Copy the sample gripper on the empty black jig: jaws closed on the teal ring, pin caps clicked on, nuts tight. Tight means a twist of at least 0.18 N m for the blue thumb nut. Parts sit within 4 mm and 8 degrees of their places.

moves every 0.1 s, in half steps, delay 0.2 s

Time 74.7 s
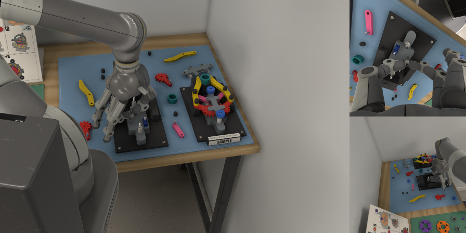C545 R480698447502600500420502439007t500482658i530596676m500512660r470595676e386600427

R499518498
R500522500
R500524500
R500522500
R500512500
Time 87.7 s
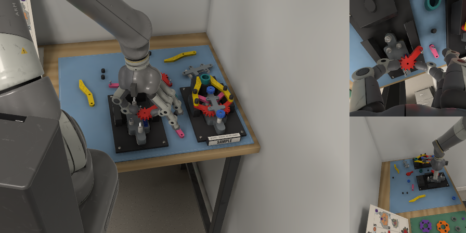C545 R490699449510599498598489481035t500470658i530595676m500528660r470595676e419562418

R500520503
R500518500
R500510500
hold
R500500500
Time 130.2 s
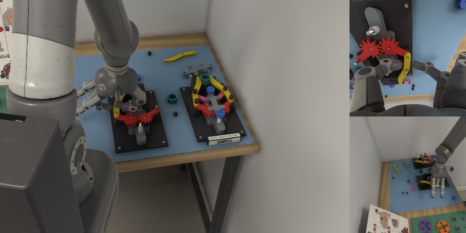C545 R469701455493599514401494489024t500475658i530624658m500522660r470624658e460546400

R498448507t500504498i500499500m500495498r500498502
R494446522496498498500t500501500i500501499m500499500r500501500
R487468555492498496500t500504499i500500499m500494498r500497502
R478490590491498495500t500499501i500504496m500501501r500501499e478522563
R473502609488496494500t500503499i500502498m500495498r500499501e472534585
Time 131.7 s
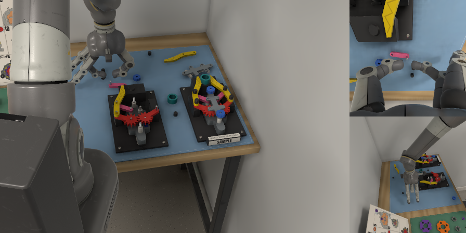C545 R459703495500600500401500486017t500479658i530616665m500519660r470624657e448563427

hold
Ri500505496
Ri500505496
Ri500505496
Ri500504496
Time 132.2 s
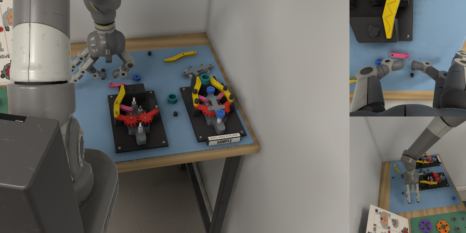C545 R459703494500600500401500486017t500478658i530620662m500519660r470624657e448563427

R501504502
R501514502
R501526502
R503536500
R502536499
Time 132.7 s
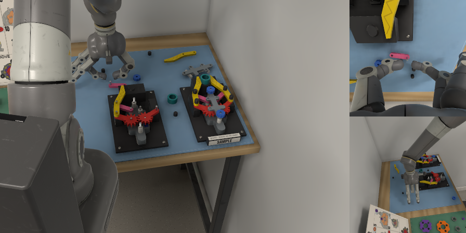C545 R460705495500600500401500486017t500478658i530624657m500519660r470624657e448563428

R500520500
R499506498
hold
hold
Rt500502500m500498500
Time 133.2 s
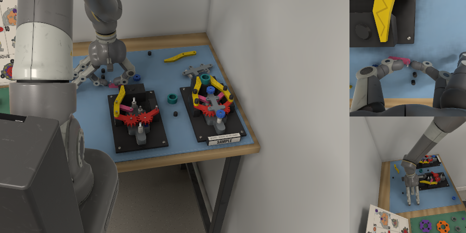C545 R460711494500600500401500486017t500478658i530624657m500519660r470624657e449567431

Rt500505500m500495500
Rt500505500
Rt500505500m500495500
Rt500504500m500495500
Rt500504500m500495500
Rt500504500m500495500
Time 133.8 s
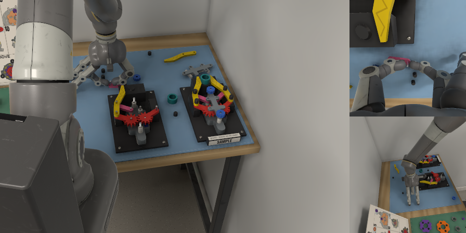C545 R460711494500600500401500486008t500483658i530624657m500514660r470624657e449567431

Rt500501498i500499501m500496497r500499501
Rt500503496i500494505m500492494r500493506
Rt500506495i500493506m500487492
Ri500492506m500489493r500492506
R500488500t500507497i500492506m500488494r500492506
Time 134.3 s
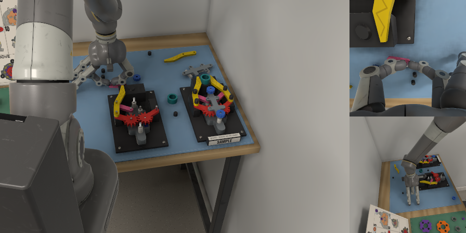C545 R460711494500600500401500486002t500485657i530621660m500510659r470621660e449567431

R500474500i500492506r500492506
R500470500i500492505r500492505e493484485
R500474500i500492505r500492505e493488488
R500484500t500507496i500492505r500492505e497492492
R502494499i500492505r500492505
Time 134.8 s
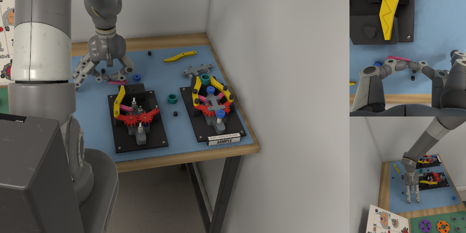C545 R460706494500600500401500486000t500486657i530609669m500509659r470608669e448564429

Ri500492504r500493504
Ri500493504
Ri500494503
R503490498500508500500
R508474494500518500500
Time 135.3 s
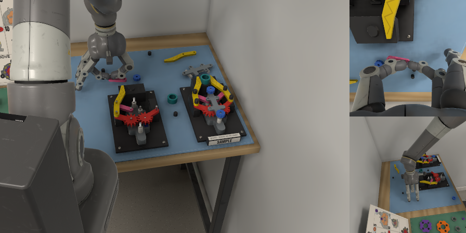C545 R460705494500600500401500486000t500486657i530599675m500509659r470599675e448563428

R521452484500540500500r500498500
R533432474500564500500
R541444468500578500500r500498501
R542472465497584500500r500498501
R543492467497586500500e486494488
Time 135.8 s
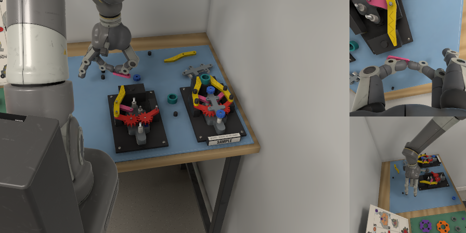C545 R464695491500600500401500517000t500486657i530595676m500509659r470597675e447558421

R544498466497584500500e487498493
R543500464497584500500e491498495
R544500466499584498500e492498496
R544500466499584498500e492498499
R544500466500584500500e493500500
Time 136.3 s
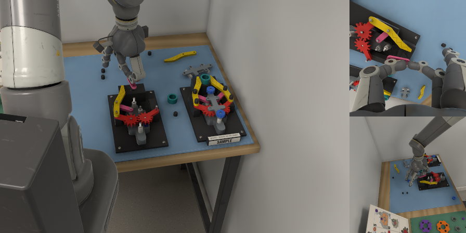C545 R477691480500600499452501588000t500486657i530595676m500509659r470595676e444555417

R543500464498584501500e493502500
R542500465498584501500e492504503
R540504467499578498500
R538510471499570498500
R527520479500550500500
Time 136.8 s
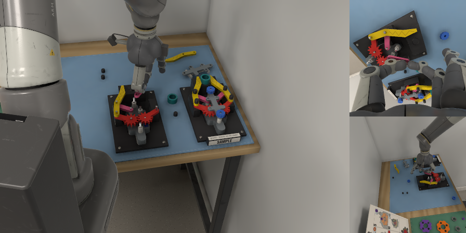C545 R488691472498600499525501597000t500486657i530595676m500509659r470595676e442555417

R513532490500524500500
R505526496500508500500
R500510500
hold
hold
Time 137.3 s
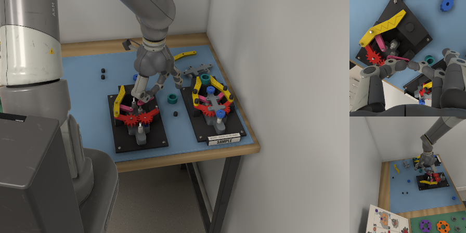C545 R494697467498600499560502580000t500486657i530595676m500509659r470595676e442558421

hold
R500506500500498497500
R500512500501496494500
R500516500
R500518500
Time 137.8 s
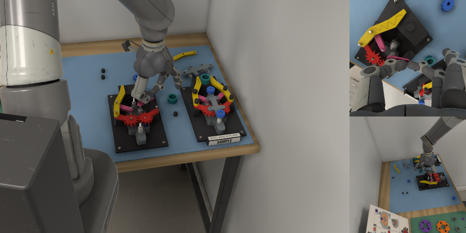C545 R494698467500600500559500580000t500486657i530595676m500509659r470595676e442558421

R502516499
R500514500
Rt500506498m500486491
hold
hold
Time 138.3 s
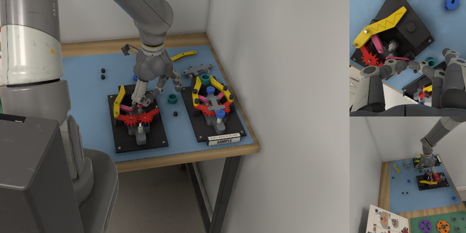C545 R494700467500600499559501581001t500487656i530595676m500511661r470595676e442560423

hold
R500504500
R500498500
R499498498
hold
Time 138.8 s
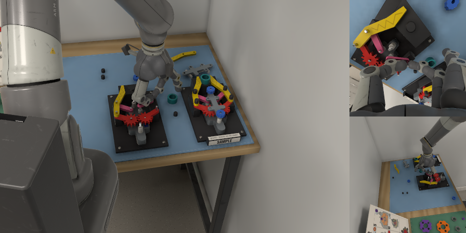C545 R494700467500600499559501581001t500486656i530595676m500510661r470595676e442560424

hold
R500496500501502492500
R500490500502502486500
R497486500504504482500
R498484501504504479500
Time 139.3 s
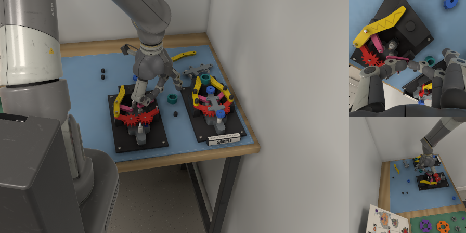C545 R494699467504600500559498580000t500486656i530595676m500510660r470595676e441559422

R500490500503502485500
hold
R502500499499500498500
R500500500
hold
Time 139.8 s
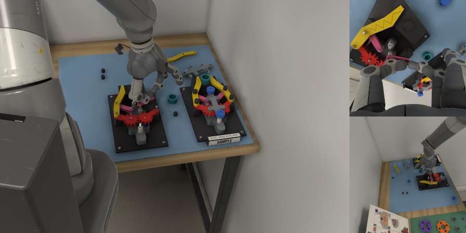C545 R495697467516599502560489579000t500486657i530595676m500510660r470595676e432558419

Rt500505498m500486490
hold
hold
R500502500498494504500
R502506499497488510500
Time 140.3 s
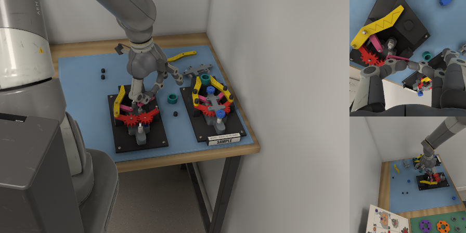C545 R495697467516599501560489579000t500486657i530595676m500509659r470595676e432558419

R503512500
R500516500498496504500
R499516498
R500512500
hold
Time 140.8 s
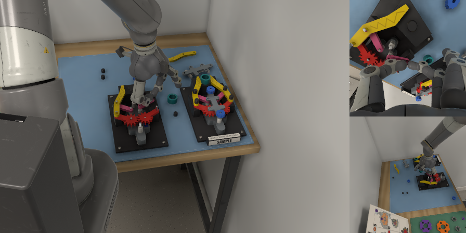C545 R494700467511599500555494583000t500486657i530595676m500509659r470595676e436559421

hold
hold
Rt500503499m500493496
Rt500501500m500499500
Rt500498500m500501500
